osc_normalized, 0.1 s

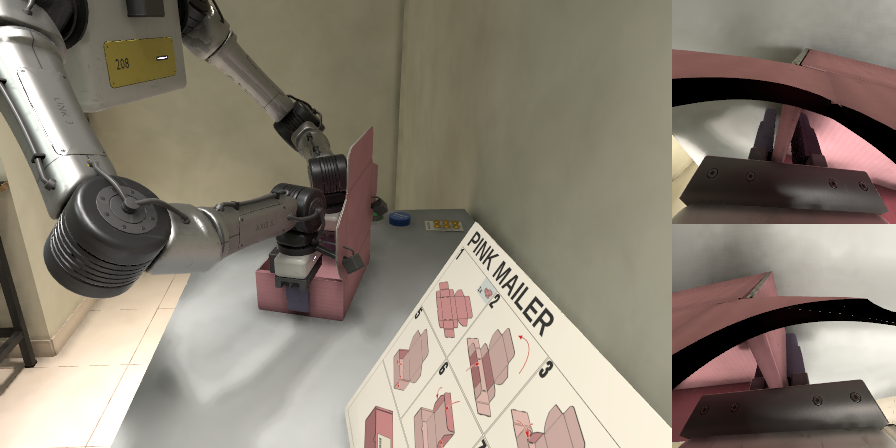R 394 -110 27, 1 0 -100, -4 -100 0, 9. L 402 123 31, 1 24 -97, -3 -97 -24, 22. Base. Camera 616 -825 483, -20 90 -38, 98 21 0

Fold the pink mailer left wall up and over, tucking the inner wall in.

[0.000, 0.000, 0.000, 0.000, 0.000, 0.000, 0.84, 0.003, 0.001, -0.016, 0.000, 0.000, 0.000, 0.20, 0.000, 0.000, 0.000]
